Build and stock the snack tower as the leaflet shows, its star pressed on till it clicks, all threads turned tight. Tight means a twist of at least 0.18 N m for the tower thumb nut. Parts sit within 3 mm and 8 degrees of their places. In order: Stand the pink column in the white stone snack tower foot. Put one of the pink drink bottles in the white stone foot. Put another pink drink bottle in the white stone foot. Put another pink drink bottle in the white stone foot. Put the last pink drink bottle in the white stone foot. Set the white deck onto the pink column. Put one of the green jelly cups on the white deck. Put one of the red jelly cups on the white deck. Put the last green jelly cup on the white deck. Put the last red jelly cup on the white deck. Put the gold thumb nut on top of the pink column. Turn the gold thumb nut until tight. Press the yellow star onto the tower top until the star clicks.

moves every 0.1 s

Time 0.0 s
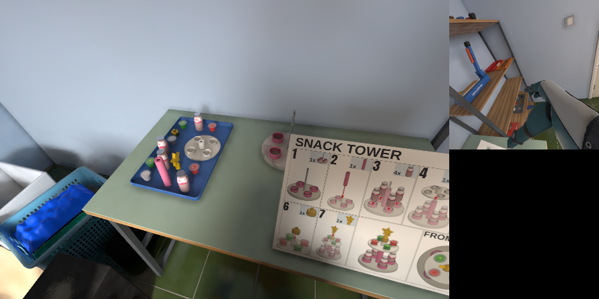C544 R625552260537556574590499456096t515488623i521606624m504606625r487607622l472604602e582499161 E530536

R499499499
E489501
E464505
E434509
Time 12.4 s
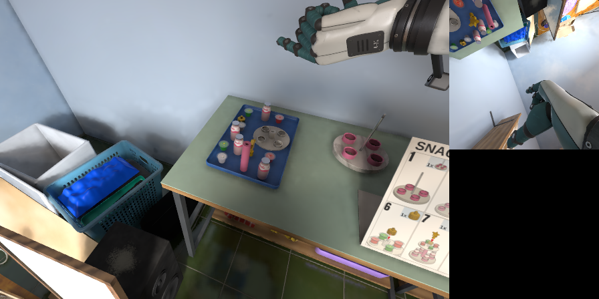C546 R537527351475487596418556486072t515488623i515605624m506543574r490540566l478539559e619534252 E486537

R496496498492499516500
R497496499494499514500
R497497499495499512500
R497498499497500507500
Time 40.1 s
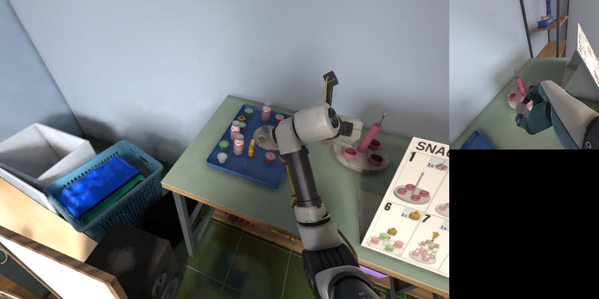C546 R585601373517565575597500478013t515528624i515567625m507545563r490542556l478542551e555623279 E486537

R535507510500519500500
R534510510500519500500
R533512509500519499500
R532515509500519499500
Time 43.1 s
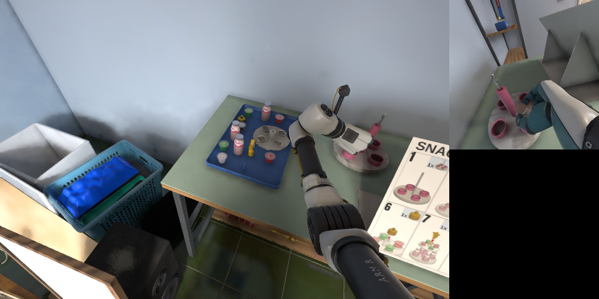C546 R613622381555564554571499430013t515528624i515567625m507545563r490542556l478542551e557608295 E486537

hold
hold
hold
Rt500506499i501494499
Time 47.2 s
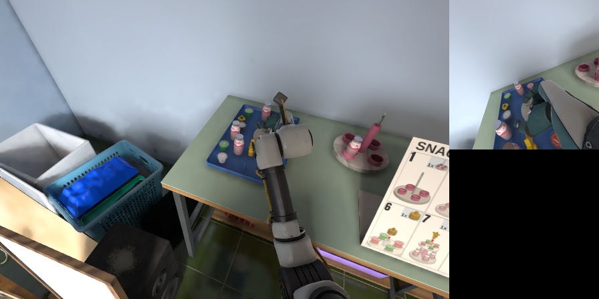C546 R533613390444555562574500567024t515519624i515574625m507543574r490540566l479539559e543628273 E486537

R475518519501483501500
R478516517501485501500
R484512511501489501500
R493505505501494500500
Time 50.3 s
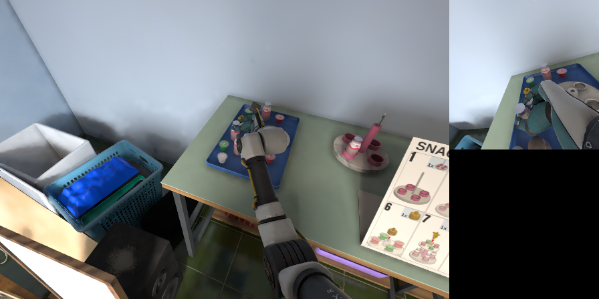C546 R513628404430553548556500583016t515525624i515569625m507543574r490540566l479539559e535623281 E486537

Rt500504500i500496500
Rt500504500i500496500
Rt500499500i501500500
Rt501504499i501496499
R499500499t501508498i501492498m500500497r500500497l500500498
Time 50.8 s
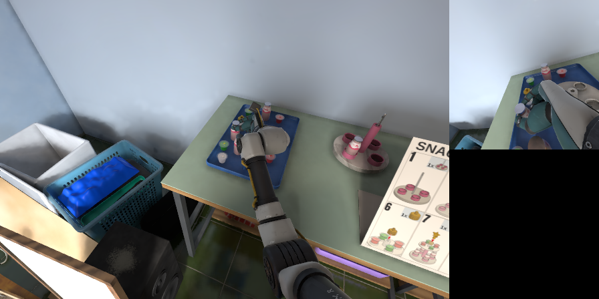C546 R513628404430553548556500583014t515527624i516568625m507543574r490540566l479539559e535623281 E486537

Rt501512497i501489497
Rm500500497r500500497l501500497
R500492498500502500500t501511497i501489497m500500497r500500497
R502480497500505500500t501511497m500500497r500500497l501501498
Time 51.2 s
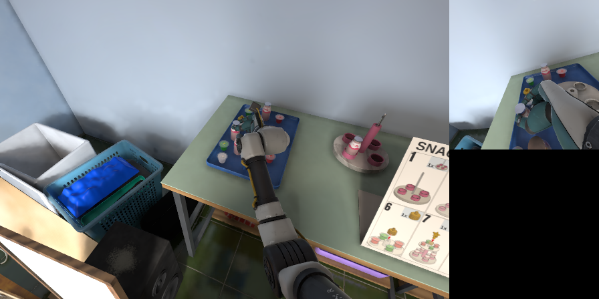C546 R514627404430553549557500582011t515528624i515566625m507543570r490540562l479539556e534623281 E486537

R509469495500510500500m500500497l500500498
R520465491500514500500t501512497i502489497m500500497r500500497l500500498
R530468488500517500500m500500497l500500498
R536473487500519500500m500500497r500501497l500501498
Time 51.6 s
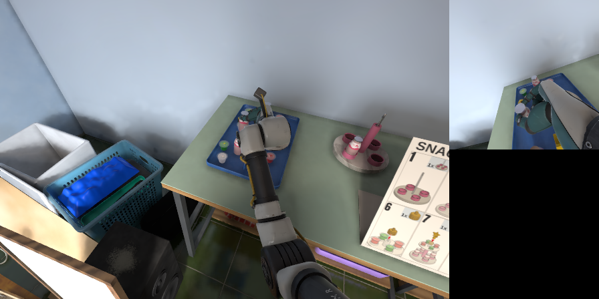C546 R522614402441553561572500570011t515529624i515566625m507543567r490540559l479540554e534623281 E486537

R539477487500519500500
R540480486500518500500i501488497m500501498l500501498
R541482486500519499500
R542485486500519499500m500501498r500501499l500501499
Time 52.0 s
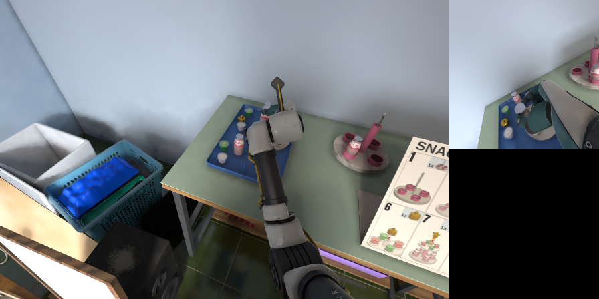C546 R540605397459553574588501548012t515529624i515566625m507544564r490541557l478541552e538623280 E486537

R542487486500519500500
R543488486500519500500
R542488486500519499500m500501500r499501499
R542489486500519499500
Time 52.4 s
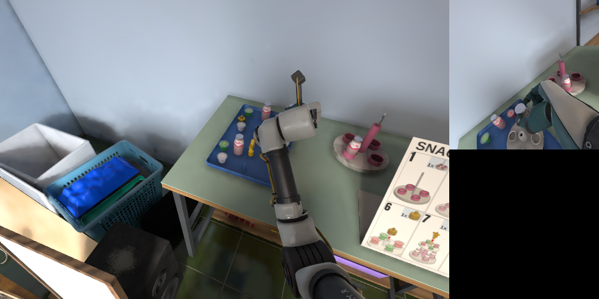C546 R559600392481553583597500522012t515529624i515566625m507545563r490542556l478542551e545623281 E486537

R543490486500519500500
R543492487500519500500
R543493487500519499500
R543494487500519499500
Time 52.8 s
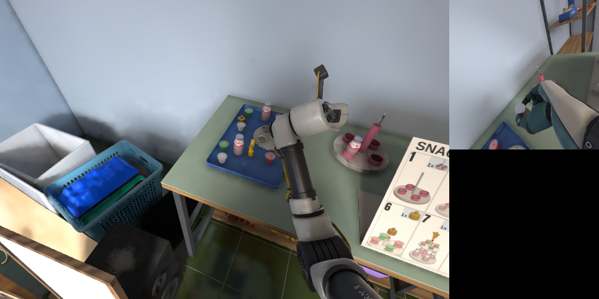C546 R579597387504553585600500495012t515529624i515566625m507545563r490542556l478542551e554620283 E486537

R543495487500519500500
R543496487500519500500
R542498487500519500500
R542500487500518500500
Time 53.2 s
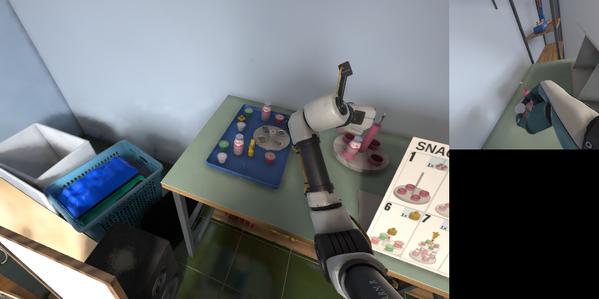C546 R598596382527553580595500468012t515529624i515566625m507545563r490542556l478542551e562616285 E486537

R543502487500519500500
R543505488500519500500
R542509488500519499500
R541514488500519499500
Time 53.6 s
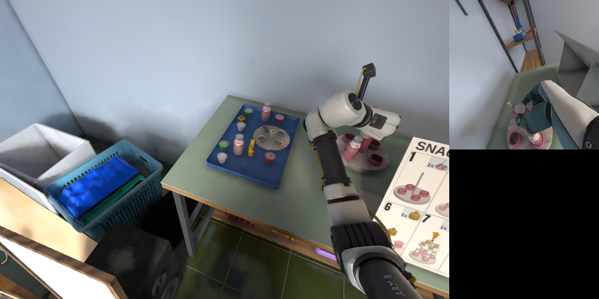C546 R618598377548553570582500443012t515529624i515566625m507545563r490542556l478542551e569611287 E486537

R536521489500518500500
R530529491500518500500
R521533493500517500500
R510531496500514500500
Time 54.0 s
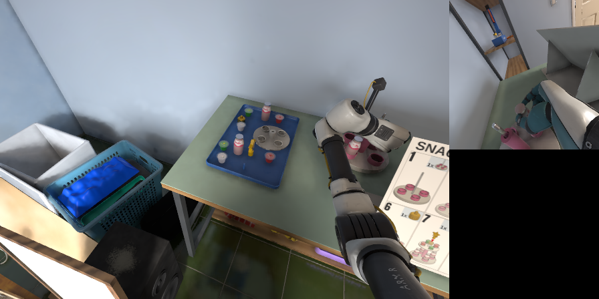C546 R632610374565553555565500424012t515529624i515566625m507545563r490542556l478542551e570607291 E486537

R502521497500509500500
R499509498500504500500
hold
hold
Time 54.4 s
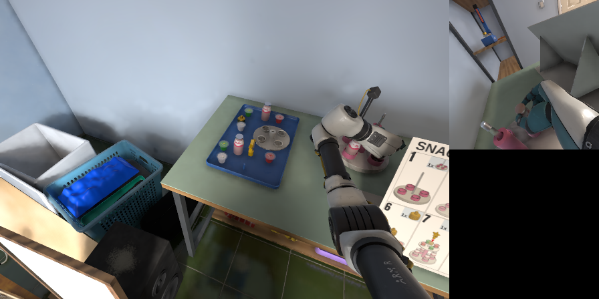C546 R633616373569553549558500419012t515529624i515566625m507545563r490542556l478542551e567605293 E486537

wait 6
R499498497
hold
hold
hold
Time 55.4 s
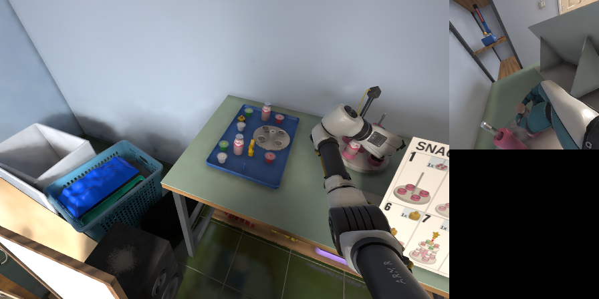C546 R633616373569553550558500419012t515529624i515566625m507545563r490542556l478542551e567606293 E486537

R499503497500500499500
R499507497499500498500
R498509497499500498500
R498508497
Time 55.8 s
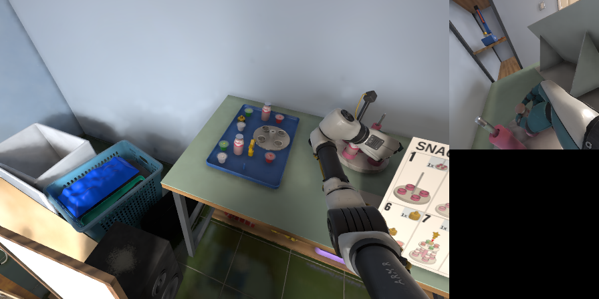C546 R633619373570552549558498419012t515529624i515566625m507545563r490542556l478542551e566606293 E486537

R499504497
hold
hold
R499505497
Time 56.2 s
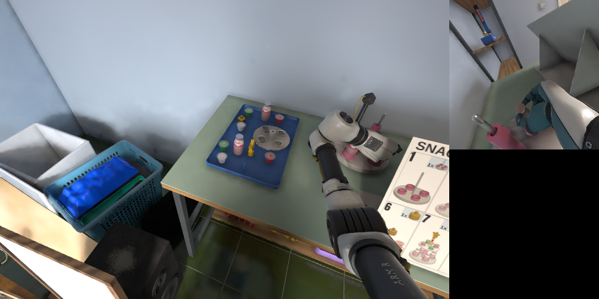C546 R633620373570552549558498419012t515529624i515566625m507545563r490542556l478542551e566607293 E486537

R499511497
R499509497
hold
hold
Rt500506499i501494499
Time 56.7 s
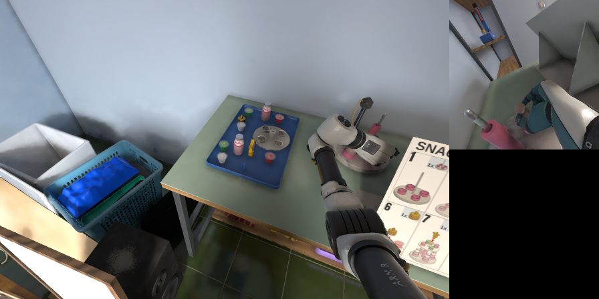C546 R633624373570552549558498419012t515528624i515566625m507545563r490542556l478542551e566607292 E486537

Rt500501500i500500501
Rt500498500i500502500
Rt500496500i500504500
Rt500492500i500507500m500499503r500499502l500499501
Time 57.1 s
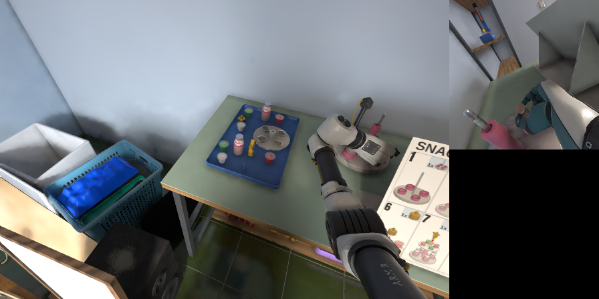C546 R633624373570552549558498419017t515525624i515569625m507545563r490542556l478542551e566607292 E486537

R499499498t500492500i500507500m500499506r501497503l500498504
Rt500495500i500504500r500499506l500499503
Ri500501500m499500506r500499504l501499506
Rm499500505r500500503
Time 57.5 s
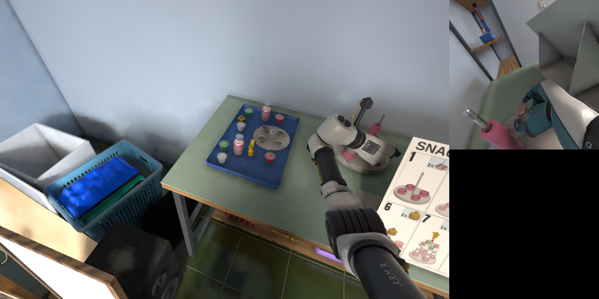C546 R633624373570552549558498419025t515519624i515575625m506544570r490540562l478540556e566607292 E486537

Rm500499505r500500502l501499504
Rm500500502r500500502l500500502
Rm500500502r500500502l500500501
Rr500500502
Rr500500502
R494495494
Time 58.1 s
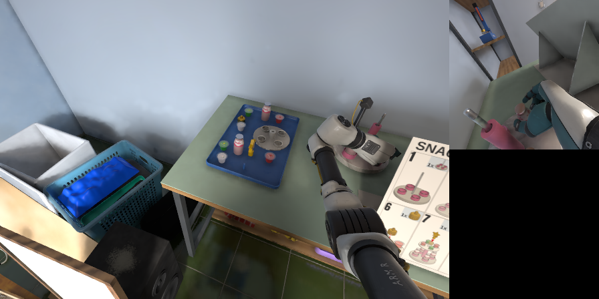C546 R633624373570552549558498419025t515519624i515575626m506544574r490540565l478539559e566607292 E486537

R486489488500499500500
R478483484500496501500
R474480481498492503500
R472480479497490504500
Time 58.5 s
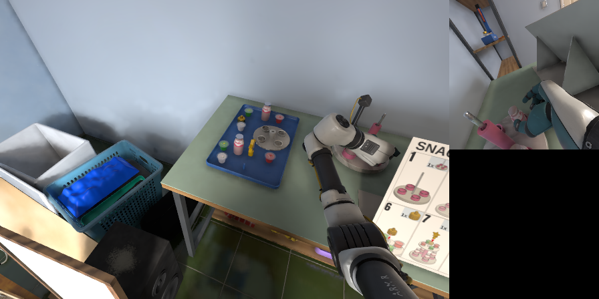C546 R625618367566554553563499423025t515519624i515575626m506544574r490540566l478539559e567614285 E486537

R467480479496487504500
R461480480496485505500
R455486484495485505500
R452494491494485505500
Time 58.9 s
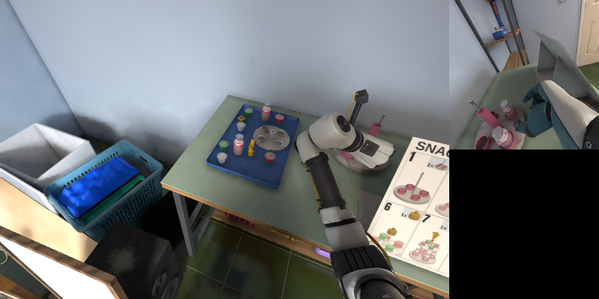C546 R609611360550561561577499437025t515519624i515575626m506544574r490540566l478539559e568621277 E486537

R451504499494485505500
R453508503494485504500
R460507502495487503500
R470501499497490502500
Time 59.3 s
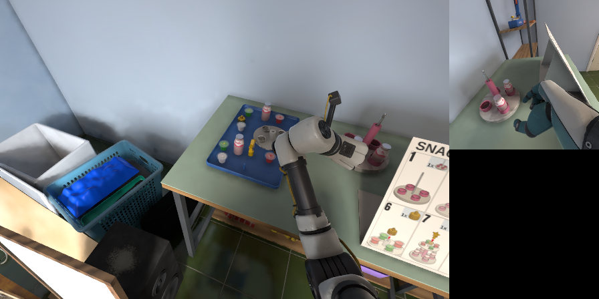C546 R589613360533569564589499454025t515519624i515575626m506544574r490540566l478539559e555626275 E486537

R483499498
R493499498499498501500
hold
hold
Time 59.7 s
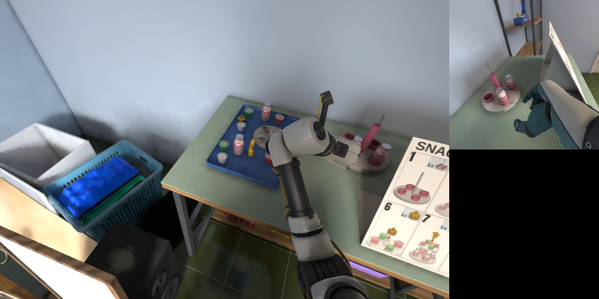C546 R585613360529571564591500459025t515519624i515575626m506544574r490540566l478539559e552626275 E486537

hold
hold
R499500499
R499500500
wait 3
R499498499
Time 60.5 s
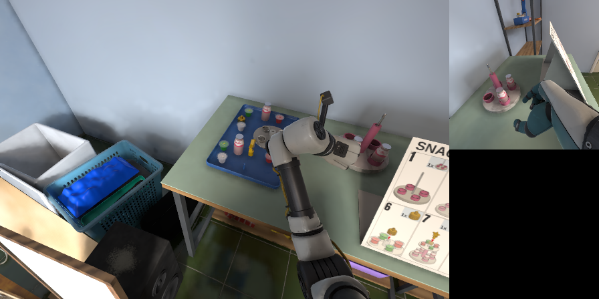C546 R585614361529571564591500459025t515519624i515575626m506544574r490540566l478539559e552626275 E486537

R499492499501500500500e504492501
R499485499e504484500
R499478498e503476499
R498475498e503473500
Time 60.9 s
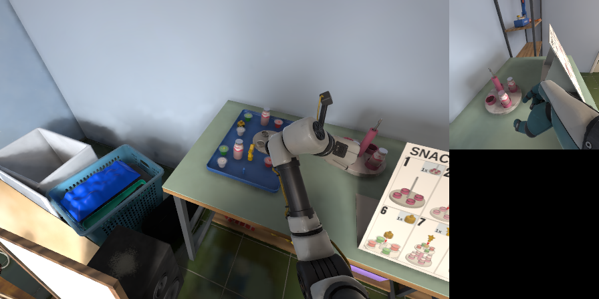C545 R584613363529570565591501459025t515519624i515575626m506544574r490540566l478539559e551626277 E486537

R498472499e503472501
R499476499e504474500
R499479499e504475499
R499480498e504475499
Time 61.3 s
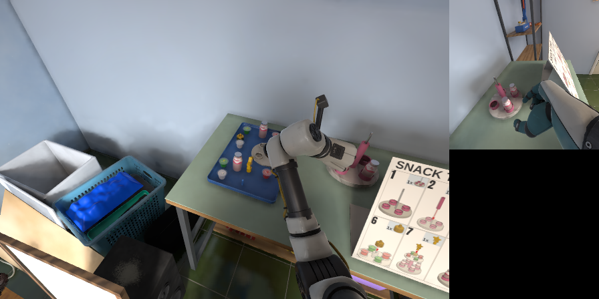C543 R583613367529571565591501459025t515519624i515575626m506544574r490540566l478539559e549626281 E486537

R499479499e504475499
R499479499e504475499
R499480499e504475499
R499479498e504475499
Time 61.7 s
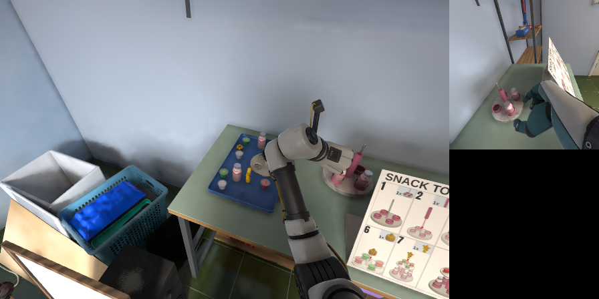C541 R582614371529571565591501459025t515519624i515575626m506544574r490540566l478539559e548626284 E486537

R499481498e504476499
R499480499e504476500
R499480499e504476500
R499482499e504476500
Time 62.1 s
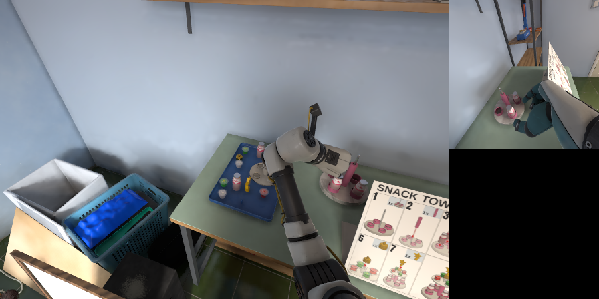C540 R581615373529571565591500459025t515519624i515575626m506544574r490540566l478539559e547626286 E486537

R498487499e504478497
R498493499e504485498
hold
R499501498
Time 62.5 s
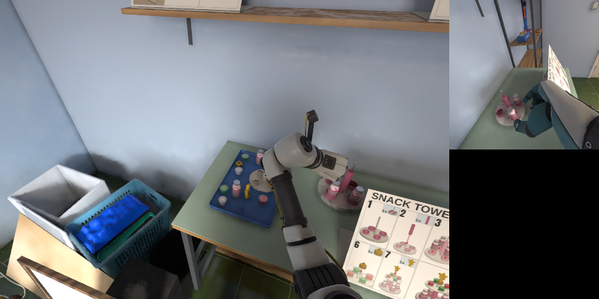C539 R581619375529571565591500459025t515519624i515575626m506544574r490540566l478539559e546627286 E486537

hold
hold
hold
B501497502
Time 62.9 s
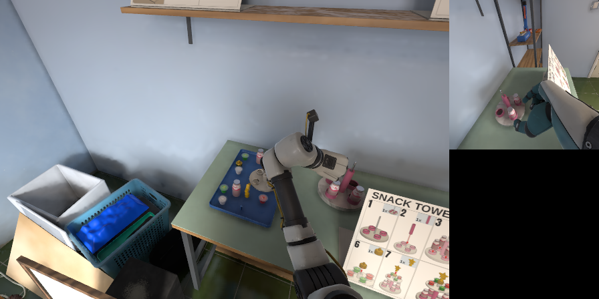C539 R581618375529571565591501459025t515519624i515575626m506544574r490540566l478539559e546627286 E486537

B502489508
B504478516
R503501500499500500500 B507467524
B509458530
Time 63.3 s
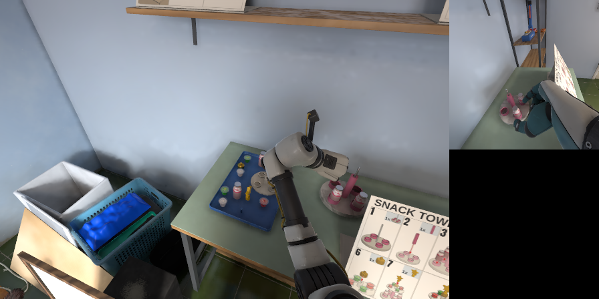C539 R582618375529571564591500459025t515519624i515575626m506544574r490540566l478539559e548627287 E486537

B510452535
B511449538
B512446539
B512448538
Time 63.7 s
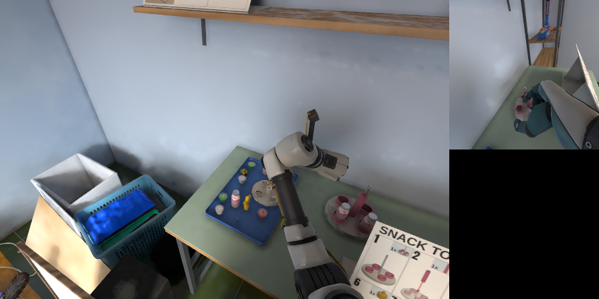C539 R582618374529571564591500459025t515519624i515575626m506544574r490540566l478539559e549626285 E486537

R502499497 B511451536
B509456532
B507464526
B505474519
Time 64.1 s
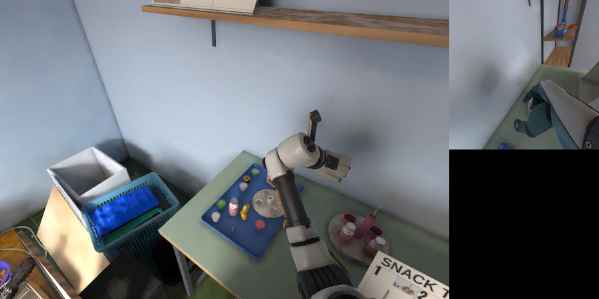C539 R582618374529571564591500459025t515519624i515575626m506544574r490540566l478539559e549626285 E486537

B503486511
hold
hold
hold
